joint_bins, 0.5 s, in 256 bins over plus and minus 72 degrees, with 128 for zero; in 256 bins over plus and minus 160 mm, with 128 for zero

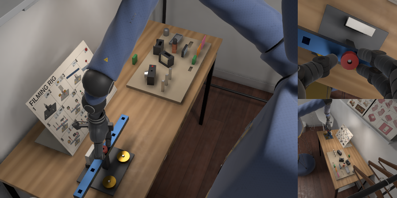R joints 120 -4 -125 111 -46 16 -105, 585 171 146, 0 0 -100, 60 -80 0, 32, tips 0 -28 177, 15 27 178, -15 27 178. Torso joints 713. Base. Camera 21 590 1156, 43 -52 -73, -77 -64 0

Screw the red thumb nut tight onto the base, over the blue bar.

136 122 119 129 142 131 48 54 128 128 128 128 128 128 128 128 128 127 128 128 128
